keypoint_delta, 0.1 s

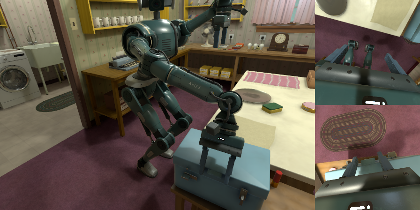R 145 408 343, -25 86 -44, -87 0 50, 58. L 298 135 885, 0 100 0, -56 0 -83, 110. Camera 501, -2 46 89, 100 4 0

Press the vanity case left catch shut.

R497486495505505507505506507 L500500500
